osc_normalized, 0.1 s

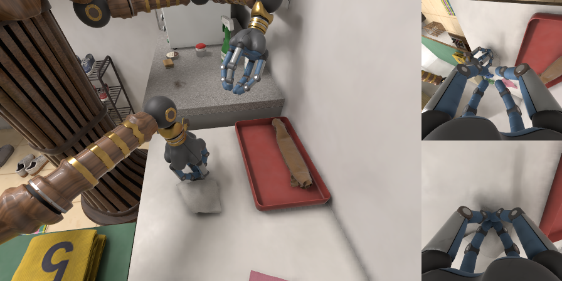R 638 -110 841, 23 8 -97, 88 -45 17, 4, tips 0 -13 175, 8 -1 172, 1 11 173, -9 0 173. L 698 112 1059, -20 -64 -74, 22 71 -67, 29, tips 0 24 179, 24 0 179, 0 -24 179, -24 0 179. Base. Camera 834 -444 1419, -26 62 -74, 94 33 -5

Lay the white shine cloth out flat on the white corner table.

[0.000, 0.000, 0.014, 0.000, 0.000, 0.000, 1.00, 0.000, 0.000, 0.000, 0.000, 0.000, 0.000, 0.000, 0.000, 0.000, 0.000, 0.000, 0.000, 0.000, 0.000, 0.000, 0.000, 0.000, 0.000, 0.70, 0.000, 0.000, 0.000, 0.000, 0.000, 0.000, 0.000, 0.000, 0.000, 0.000, 0.000, 0.000, 0.000, 0.000, 0.000]
